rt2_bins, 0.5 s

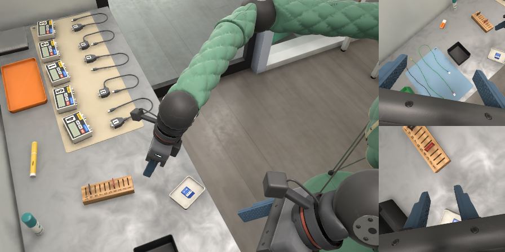R 735 438 108, 31 25 -92, 19 -96 -19, 41. L 471 656 372, 66 17 -73, -9 -95 -30, 110. Camera 473 851 892, 21 -57 -79, -94 -35 0

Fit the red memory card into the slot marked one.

0 155 135 135 132 63 162 151 128 128 128 128 128 128 0
